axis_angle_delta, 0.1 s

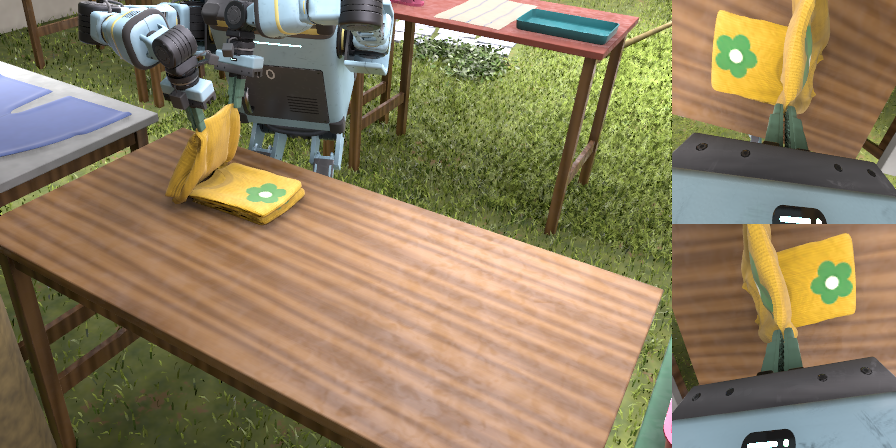R 491 -82 218, -25 7 -97, 27 96 0, 3. L 346 -42 221, 26 -8 -96, -27 -96 0, 5. Base. Camera 1840 501 881, -83 -15 -54, -20 98 3

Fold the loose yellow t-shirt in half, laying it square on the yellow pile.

right position: 0.2 1.0 -0.9; rotation: -0.21 -0.76 -0.62 0.5; gripper: 0.0
left position: 0.3 1.0 -0.8; rotation: -0.17 -0.90 0.41 0.7; gripper: 0.0
base: 0.0 0.0 0.0
